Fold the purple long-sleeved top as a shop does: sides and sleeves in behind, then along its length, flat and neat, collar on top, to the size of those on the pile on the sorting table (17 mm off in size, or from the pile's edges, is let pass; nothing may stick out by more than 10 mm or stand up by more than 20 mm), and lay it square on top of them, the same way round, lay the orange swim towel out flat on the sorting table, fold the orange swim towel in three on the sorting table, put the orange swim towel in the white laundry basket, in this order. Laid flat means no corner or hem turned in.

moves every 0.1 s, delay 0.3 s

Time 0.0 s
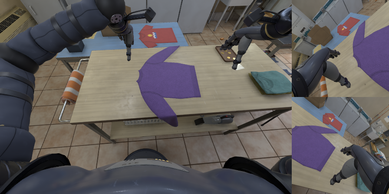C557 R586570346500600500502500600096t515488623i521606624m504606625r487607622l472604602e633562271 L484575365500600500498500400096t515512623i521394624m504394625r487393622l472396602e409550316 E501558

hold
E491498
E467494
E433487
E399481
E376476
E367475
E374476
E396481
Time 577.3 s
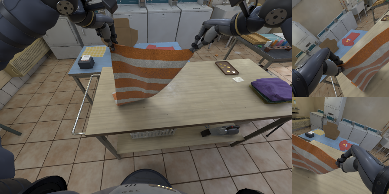C550 R549550358459590514488480597000t512543624i522543623m506550626r490543556l478542551e628542278 L470550362509598518480520404000t513463625i522452625m506451626r490457556l478458551e391540303 E503550

R500484499501500500500e501484498 L500484499e499484499
R500479499e500482500 L500479499e500482500
R500476499e499480501 L500475499e501480501
R500477500e500480501 L500477500e501480501
R500479500e500479500 L500478500e500479500
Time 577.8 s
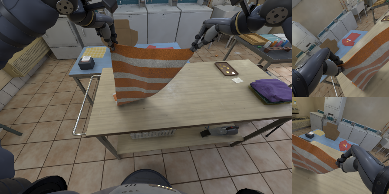C550 R549549358459590514488480597000t512543624i522543623m506550626r490543556l478542551e628540277 L470549362509598518480520404000t513463625i522452625m506451626r490457556l478458551e391539302 E503550

R500481500e500480500 L500481500e499480499
R500482500e500482500 L500482500e499481499
R500482500e500482500 L500482499e500482500
R500480500e500481500 L500480499e500481500
R500480500e500481500 L500480500e500481500
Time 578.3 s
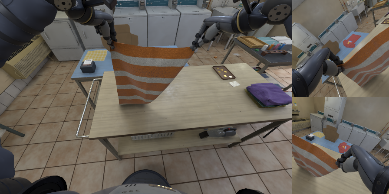C550 R549548358459590514488479597000t512543624i522543623m506550626r490543556l478542551e628541277 L470548362509598518480520404000t513463625i522452625m506451626r490457556l478458551e391539303 E503550

R500481499e500482500 L500481500e500482500
R500482499e500482500 L500482500e500483500
R500484499e501483499 L501484499e499484500
R500482500e500481500 L500482499e500481500
R500480500e500480500 L500480500e499480500
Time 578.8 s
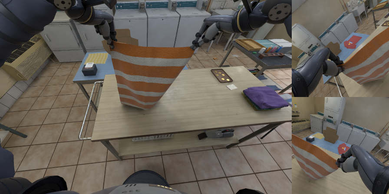C550 R549548358459590514488479597000t512543624i522543623m506550626r490543556l478542551e628541278 L470547362509598518480520404000t513463625i522452625m506451626r490457556l478458551e392539303 E503550

R500478500e500479500 L500478500e500479500
R500480499e500480500 L500480500e500480500
R500480499e500480500 L500480499e500480500
R500481500e501480499 L500481500e499480499
R500486500e501483499 L500485500e498483499
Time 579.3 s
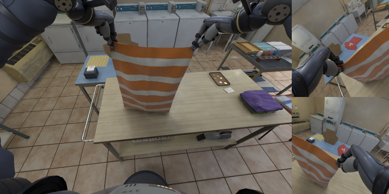C550 R549548358459590515488479597000t512543624i522543623m506550626r490543556l478542551e628541278 L470548362509598518480520404000t513463625i522452625m506451626r490457556l478458551e392539303 E503550

R501492500e501489499 L500492500e498490499
hold
R500500500
hold
hold
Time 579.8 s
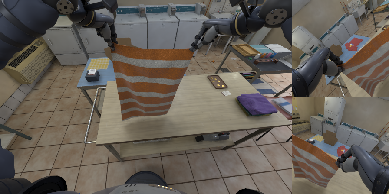C550 R549550358459590515488479597000t512543624i522543623m506550626r490543556l478542551e628542277 L470550362509598518480520404000t513463625i522452625m506451626r490457556l478458551e391540303 E503550

L499499499
hold
R500499499
hold
hold
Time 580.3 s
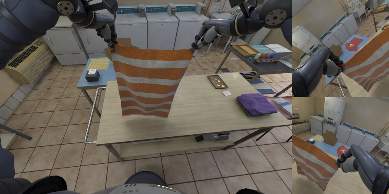C550 R549550358459590514488479597000t512543624i522543623m506550626r490543556l478542551e628542277 L470550362509598518480520404000t513463625i522452625m506451626r490457556l478458551e391540303 E503550

hold
R500500496499500500500 L500500496
R500500492498500499500 L499500492499499500500
R500500488497500498500 L498500488497499500500
R499500485497500498500 L498500485496500500500
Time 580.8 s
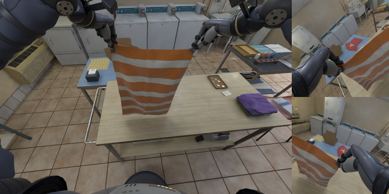C550 R549550358459590514488479597000t512543624i522543623m506550626r490543556l478542551e628542277 L470550362509598518480520404000t513463625i522452625m506451626r490457556l478458551e391540303 E503550

R499500484496500498500 L498501484496500500500
R499501484496500498500 L499501484496500500500
R500501484496500498500 L498501484496500500500
R500501484496500498500 L498501485496500500500
R500501484496500497500 L498501485496500500500
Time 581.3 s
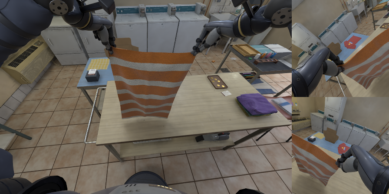C550 R549550351461592510488485598000t512543624i522543623m506550626r490543556l478542551e629541276 L469550356509599514481515403000t513463625i522452625m506451626r490457556l478458551e390540301 E503550

R499501484496500497500 L498501484496500500500
R499500485496501498500 L498501484496500500500
R499500485496501498500 L498501484496500500500
R500501484496500498500 L498501484496500500500
R500501485496500498500 L498501485496500500500
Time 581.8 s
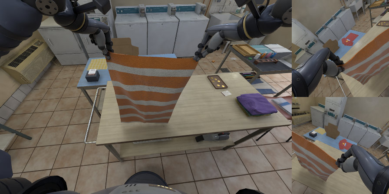C550 R548551343465594503488492599000t512543624i522543623m506550626r490543556l478542551e630540274 L468551348509599507481509402000t513463625i522452625m506451626r490457556l478458551e388539299 E503550

R500501488497500498500 L499500488496500500500
R500500492498500499500 L499500492
R500500496 L499500496
hold
L500500500
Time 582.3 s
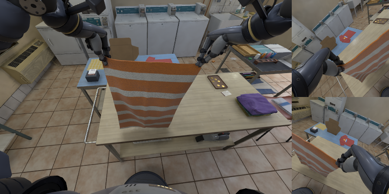C550 R548552335468595498489498599000t513543624i522543623m506550627r490543556l478542551e630539273 L467552340509600501481502402000t513463625i522452625m506451626r490457556l478458551e386539298 E503550

hold
hold
B499500501
B491500506
B477500515
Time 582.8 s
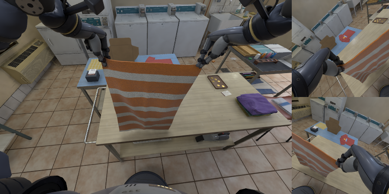C550 R548552334469595497488500599000t513543624i522543623m506550627r490543556l478542551e630538272 L467552338509600499481501402000t513463625i522452625m506451626r490457556l478458551e386539298 E503550

R499498495500500499500 L499498496500500500500 B462499525
R497496490 L497496490 B451499533
L496496487501500500500 B446498536
B448498535
B456499529
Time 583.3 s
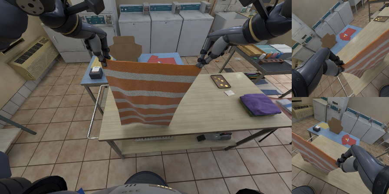C550 R548553333469595495488501599000t513543624i522543623m506550627r490543556l478542551e630538269 L467553338509600498481500402000t513463625i522452625m506451626r490457556l478458551e386539294 E503550

B469499518
L506503512 B486500509
hold
R502503508
hold
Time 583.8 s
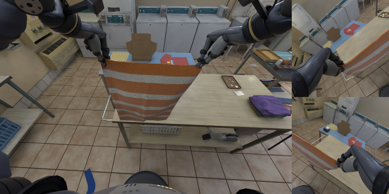C549 R548551334470595497489499599000t513543624i522543623m506550627r490543556l478542551e631538276 L467551339509600500481502402000t513463625i522452625m506451626r490457556l478458551e387539301 E503550

hold
hold
hold
hold
hold
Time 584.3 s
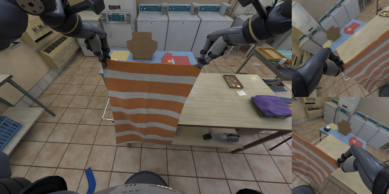C550 R548552334469595496488501599000t513543624i522543623m506550627r490543556l478542551e630538272 L467552338509600499481500402000t513463625i522452625m506451626r490457556l478458551e386539297 E503550

hold
hold
hold
hold
hold
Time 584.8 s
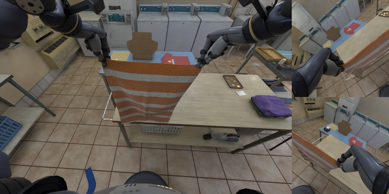C550 R548552334469595496489500599000t513543624i522543623m506550627r490543556l478542551e630538272 L467552338509600499481500402000t513463625i522452625m506451626r490457556l478458551e386539297 E503550

hold
hold
hold
hold
hold
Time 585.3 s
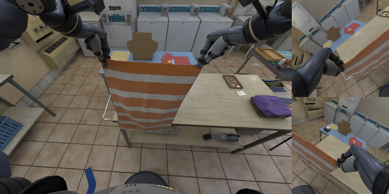C550 R548552334469595496488500599000t513543624i522543623m506550627r490543556l478542551e630538273 L467552339509600499481501402000t513463625i522452625m506451626r490457556l478458551e386539298 E503550

hold
hold
hold
hold
hold
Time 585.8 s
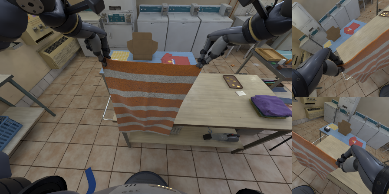C550 R548552334469595496488500599000t513543624i522543623m506550627r490543556l478542551e630538273 L467552339509600499481501402000t513463625i522452625m506451626r490457556l478458551e386539298 E503550

hold
hold
hold
hold
hold
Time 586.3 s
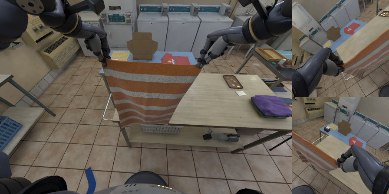C550 R548552334469595496488500599000t513543624i522543623m506550627r490543556l478542551e630538273 L467552338509600499481501402000t513463625i522452625m506451626r490457556l478458551e386539298 E503550

hold
hold
hold
hold
hold
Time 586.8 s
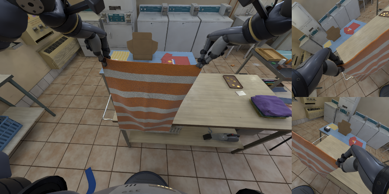C550 R548552334469595496488500599000t513543624i522543623m506550627r490543556l478542551e630538273 L467552338509600499481501402000t513463625i522452625m506451626r490457556l478458551e386539298 E503550

hold
hold
hold
hold
hold
